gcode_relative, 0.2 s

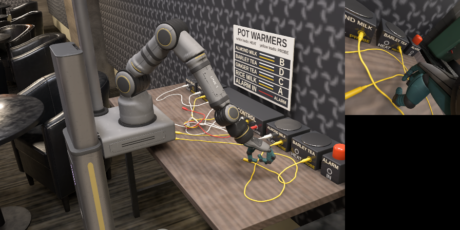R 361 -375 859, 8 8 -99, 72 -69 0, 12, tips 14 23 90, 14 57 92, 6 37 62. Base. Camera -292 -1229 1513, 34 85 -40, 91 -40 -7

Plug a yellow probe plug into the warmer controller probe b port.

G91 G1 X17.2 Y6.5 Z3.4 A0.0 B0.0 C-1.0 S11.2
